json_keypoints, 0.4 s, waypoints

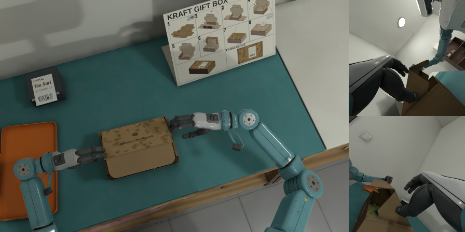R 581 -137 159, 10 80 -60, 29 55 78, 52, tips 15 14 124, 21 80 125, 4 80 125. L 589 140 132, 0 -86 -52, 11 51 -85, 61, tips 15 -9 124, 21 -85 125, 4 -85 125. Base. Camera 180 9 1338, 36 -12 -93, -30 -95 0
{"right": {"points": [569.1, -232.9, 230.6, 570.1, -157.2, 130.8, 591.1, -117.5, 186.9], "thumb": [15.2, 13.5, 124.2], "index": [21.0, 80.3, 125.1], "middle": [3.9, 80.4, 125.2]}, "left": {"points": [589.2, 242.9, 193.8, 593.7, 161.0, 97.4, 584.9, 119.5, 166.0], "thumb": [14.7, -9.3, 124.3], "index": [20.9, -85.2, 125.3], "middle": [4.1, -84.7, 125.3]}, "base": [0.0, 0.0, 0.000]}

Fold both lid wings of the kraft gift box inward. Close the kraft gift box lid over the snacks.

{"right": {"points": [557.4, -223.6, 251.5, 550.9, -155.3, 146.7, 593.1, -119.2, 192.2], "thumb": [15.3, 13.2, 124.3], "index": [21.0, 80.6, 125.1], "middle": [4.0, 80.0, 125.4]}, "left": {"points": [588.4, 242.2, 194.5, 592.8, 160.3, 98.1, 584.1, 118.9, 166.4], "thumb": [15.0, -8.6, 124.3], "index": [21.0, -83.9, 125.3], "middle": [4.9, -84.7, 125.3]}, "base": [0.1, -0.1, 0.000]}
